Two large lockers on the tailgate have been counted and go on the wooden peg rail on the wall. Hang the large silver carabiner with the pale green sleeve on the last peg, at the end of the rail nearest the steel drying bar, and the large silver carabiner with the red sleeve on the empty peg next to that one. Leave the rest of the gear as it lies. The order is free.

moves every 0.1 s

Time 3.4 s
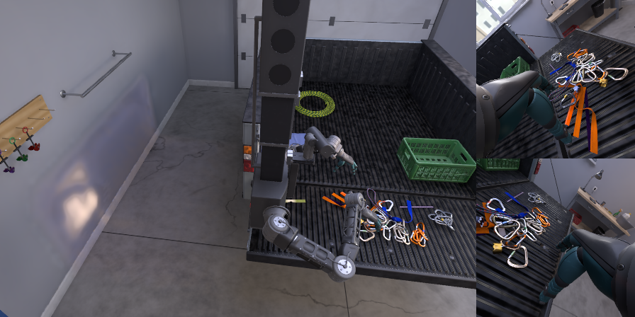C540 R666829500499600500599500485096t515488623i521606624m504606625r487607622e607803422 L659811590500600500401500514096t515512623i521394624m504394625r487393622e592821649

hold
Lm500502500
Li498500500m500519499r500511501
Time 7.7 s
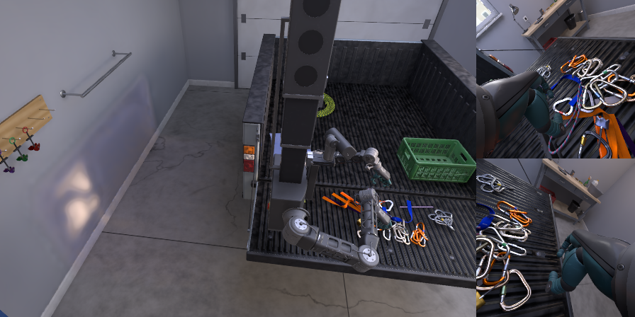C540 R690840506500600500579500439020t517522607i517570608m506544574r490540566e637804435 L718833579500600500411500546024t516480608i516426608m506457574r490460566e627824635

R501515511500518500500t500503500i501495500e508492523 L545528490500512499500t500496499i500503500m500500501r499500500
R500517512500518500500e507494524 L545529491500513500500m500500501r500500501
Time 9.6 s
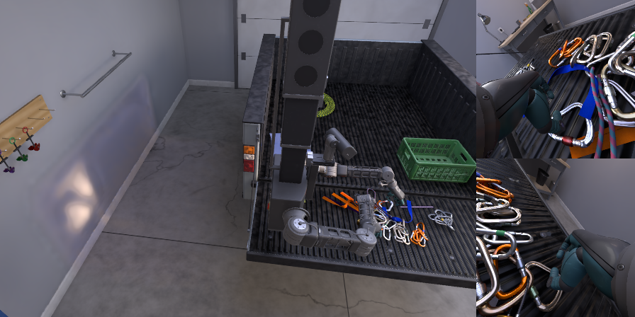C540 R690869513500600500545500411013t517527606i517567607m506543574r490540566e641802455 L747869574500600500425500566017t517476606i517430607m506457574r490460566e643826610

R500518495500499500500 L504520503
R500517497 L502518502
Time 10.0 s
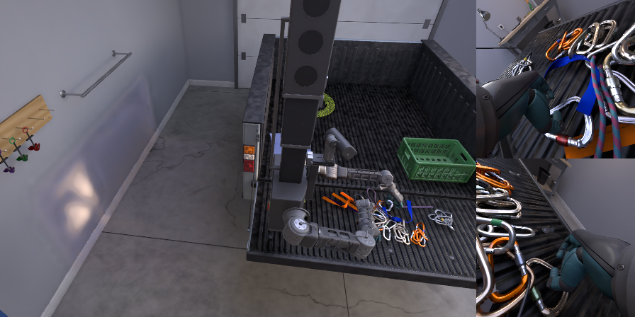C540 R690877511500600500545500411013t517527606i517567607m506543574r490540566e640806455 L748877575500600500424500565017t517476606i517430607m506457574r490460566e644828607

R500512500 L500512500
R500508500 L500509500
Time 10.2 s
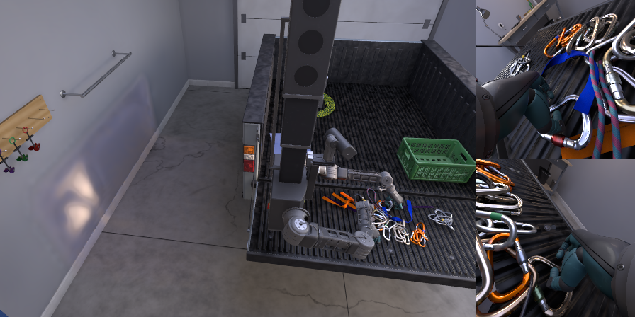C540 R690879511500600500545500411013t517527606i517567607m506543574r490540566e640807455 L748880575500600500423500564017t517476606i517430607m506457574r490460566e644828607

R500505501 L500505500i500500501
hold
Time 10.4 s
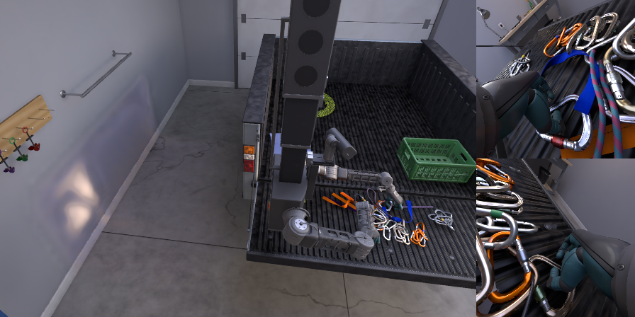C540 R690880511500600500545500411013t517527606i517567607m506543574r490540566e640808455 L749880575500600500423500564017t517476606i517431606m506457574r490460566e644828606

R499502500 L499503501500500500500
R500502499
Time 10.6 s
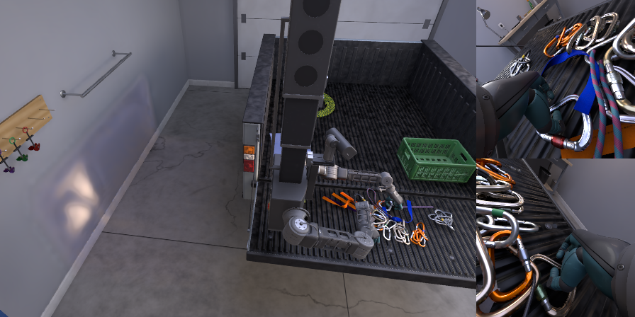C540 R690881511500600500545500411013t517527606i517567607m506543574r490540566e640808455 L749880575500600500423500564017t517476606i517431606m506457574r490460566e644828606

R500502499 Li499498502
R500502500 L499502501
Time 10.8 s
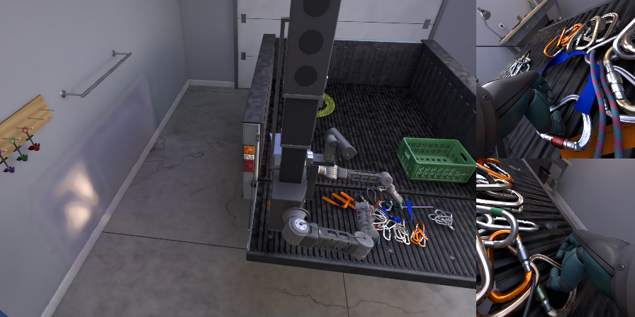C540 R690881511500600500545500411013t517527606i517567607m506543574r490540566e640808455 L749880575500600500423500564017t517476606i517431607m506457574r490460566e643828606

Lt500500501
R499502500 Li499498503
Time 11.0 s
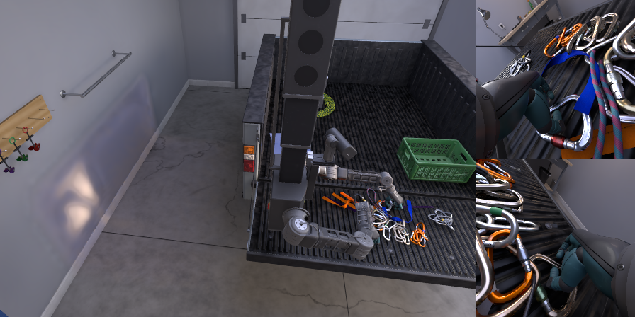C540 R690881511500600500545500411013t517527606i517567607m506543574r490540566e640808455 L749880575500600500423500564017t517476607i517431607m506457574r490460566e643828607

Ri500500501
Li499497502
hold
R499502501 Lt500500499
Rt500505500i500496501 Lt500494499i500504501
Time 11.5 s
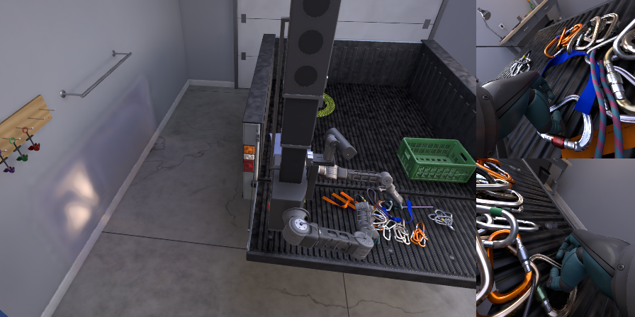C540 R690881511500600500545499411012t517527606i518566607m506543574r490540566e640808455 L749880575500600500423500564017t517476606i517431607m506457574r490460566e643828607

hold
Rt500503500i500496501 Lt501496500i501505500
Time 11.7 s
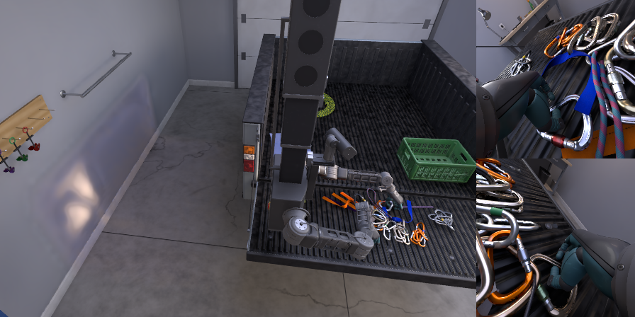C540 R690881511501600500545499411007t517531607i518563607m506543574r490540566e640808456 L749880575501600500423501564010t517471606i517435608m506457574r490460566e644828607

R499502501501500501500t500497500i500496501 Lt501498500i501505500
Ri500496501 Lt500499500i500505500
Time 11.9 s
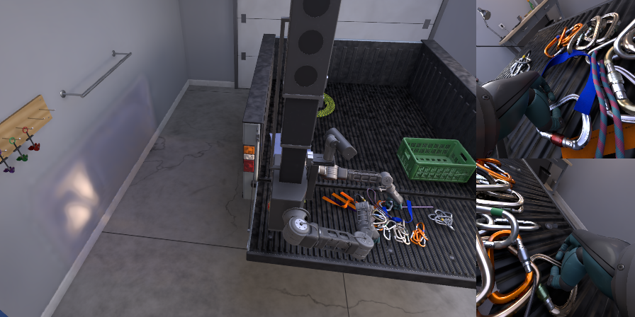C540 R690881511500600500545500411008t517529607i518561607m506543574r490540566e640808455 L749880575500600500423500564008t518470606i518437607m506457574r490460566e644828607

Ri500496501 Lt500498500
Rt500499500i500495501 Lt500497500i500504501
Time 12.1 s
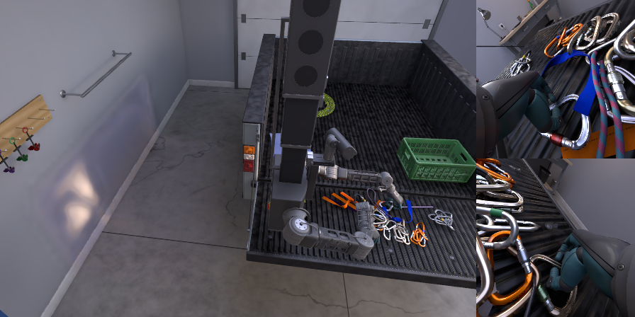C540 R691881511500600500545500411009t517528607i518559608m506543574r490540566e640808455 L749880575501600500423500564006t518469606i518439607m506457574r490460566e644828607

Lt500497500i500504501
Ri500495500 Lt500496500i501504501
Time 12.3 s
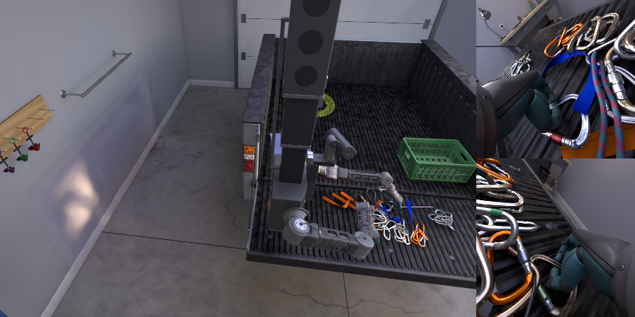C540 R691881511500600500545500411007t517528607i518557608m506543574r490540566e640808455 L749880575501600500423500564003t518467606i518442608m506457574r490460566e644828607

Ri500495500 Lt500496500i501505500
Li501505500
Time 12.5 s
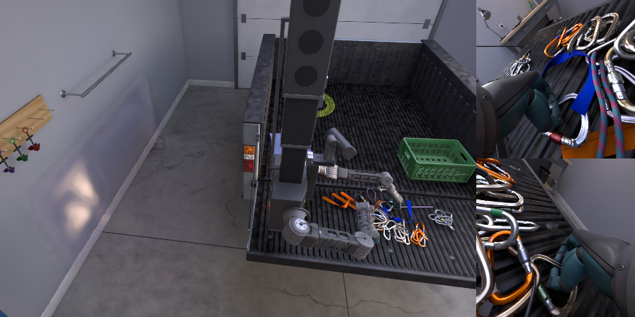C540 R691881511500600500545500411006t517528607i519554607m506543574r490540566e640808455 L749880575500600500423500564001t518466607i519444608m506457574r490460566e644828607

Rt500502499i500499500 Lt500499499i500502499
Rt501507497i501496497m500500498r500500499 Lt501492495i501507495m500500497r500500498
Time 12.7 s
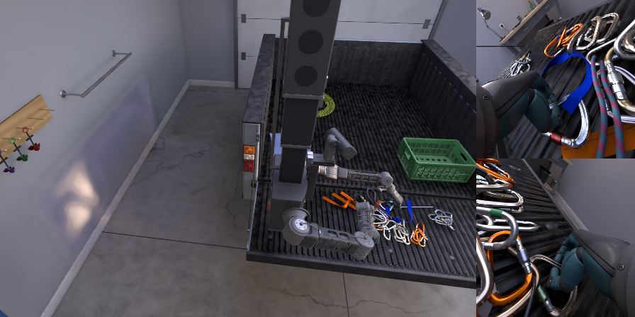C540 R691881511500600500545500411004t517529606i519554607m506543574r490540566e640808455 L749880575500600500423500564001t517466606i519444608m506457574r490460566e644828607

Rt501513495i502491494m500500497r500500497 Lt502486491i503513491r500500497
R498502501t502516493i503487491m500500497 Lt502485491i503514491m500500497r500500497
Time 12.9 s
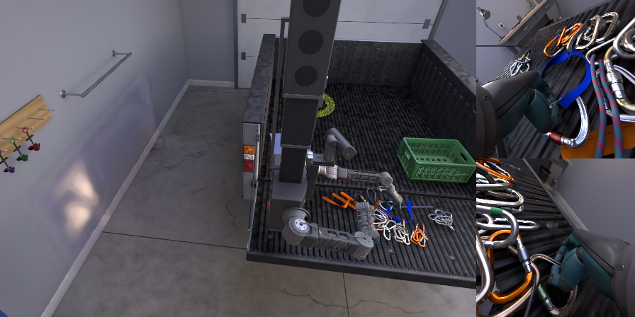C540 R690881511500600500545500411000t518533605i519553606m506543572r490540564e640808455 L749880575500600500423500564000t518464605i519445607m506457572r490460564e643828606

Rt501513494m500500497r500500497 Lt502485492i503515491m500500497r500500497
Rt501514493i503484491m500500497r500500497 Lm500500497r500500497
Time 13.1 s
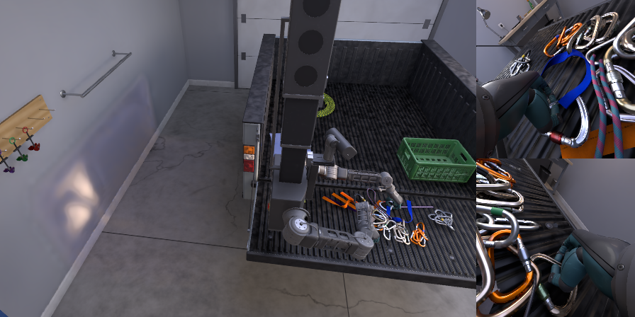C540 R690881511500600500545500411000t518534605i519553606m506543570r490540562e640808455 L749880575500600500423500564000t518464605i519445607m506457570r490460562e643828607

Rm500500497 Lm500500497r500500497
Ri503484491m500500497r500501497 Lm500500497r500500497
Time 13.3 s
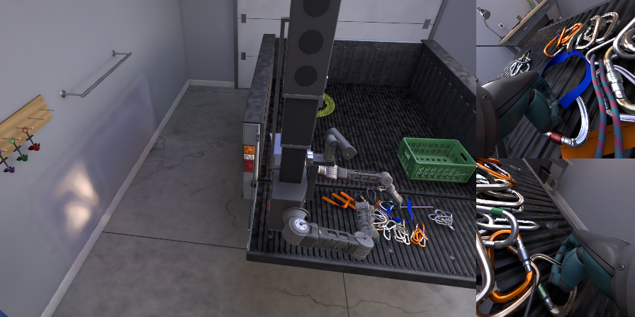C540 R690881511500600500545500411000t518534606i519553607m507543569r490540561e640808455 L749880575500600500423500564000t518464605i519445607m506456568r490460560e643828607

Rm500500497r500501497 L498502500
R499503500 Lm500500497r500499497
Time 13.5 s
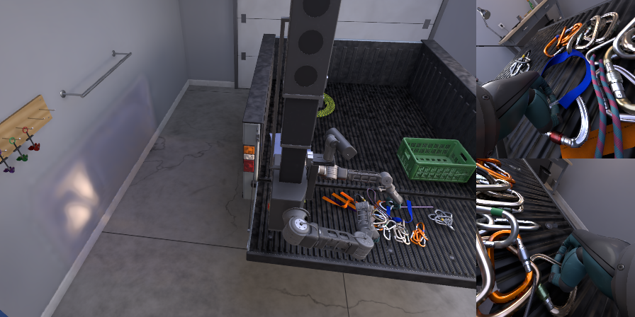C540 R690881511500600500545500411000t518534606i519553607m507543567r490541558e640808455 L749880575500600500423500564000t518464605i519445607m506456567r490460559e643828607

Ri503484490m500500497r500501497
Lm500500497
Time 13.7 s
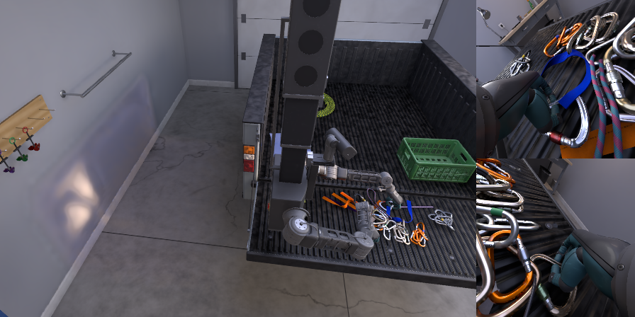C540 R690881511500600500545500411000t518534606i519553607m507543565r490542557e640808455 L749880575500600500423500564000t518464605i519445607m506456565r490459557e643828607

Lm500499498r500499499
Rm500501498r500501499
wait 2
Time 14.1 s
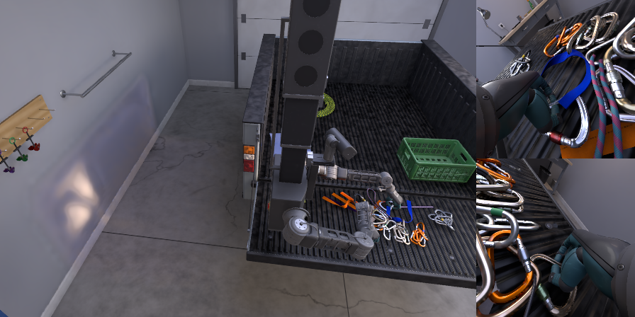C540 R690881511500600500545500411000t518534606i519553607m507544563r490543556e640808455 L749880575500600500423500564000t518464605i519445607m506456563r490458556e643828607

R496503497 L501502503
R492503494 L504501506
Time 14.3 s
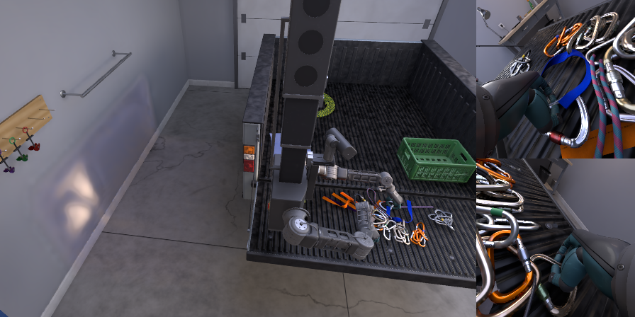C540 R690881511500600501545500411000t518534606i519553607m507544563r490543556e640808455 L749880575500600500423500564000t518464605i519445607m506456563r490458556e643828607

R488502491 L507499510
R485499488 L509495513
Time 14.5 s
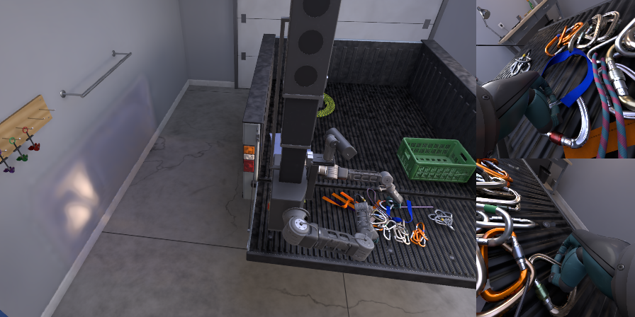C540 R688881509500600501545500411000t518534606i519553608m507544563r490543556e639808453 L750880577500600500423500564000t518464605i519445607m506456563r490458556e645827606

R487489489 L509480512
R490475490i504484488m500501500 L506464507
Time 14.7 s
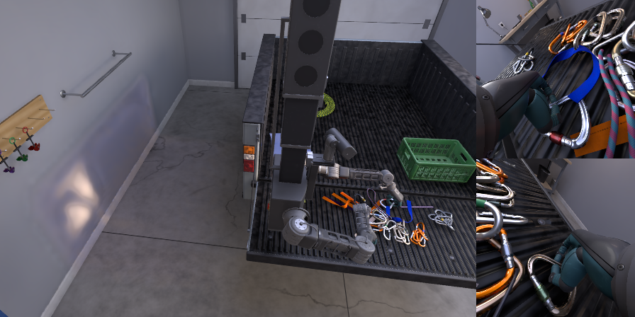C540 R685880507500600500545500411000t517534606i519553608m507544563r490543556e639808449 L752877579500600500423500564000t518464605i519445607m506456563r490458556e646825606

R494462493500500500500e503481485 L503454503500500499500
R497454494500500499500e504477487 L500453499501501497500
